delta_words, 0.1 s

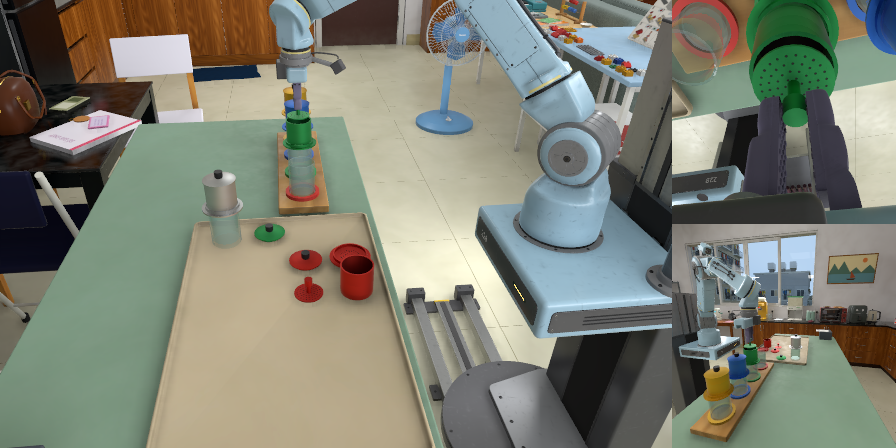R -86 411 1146, 0 100 1, -9 -1 100, 12. Base. Camera 1428, 0 54 84, 100 0 0

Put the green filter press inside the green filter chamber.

R down 5 close 12
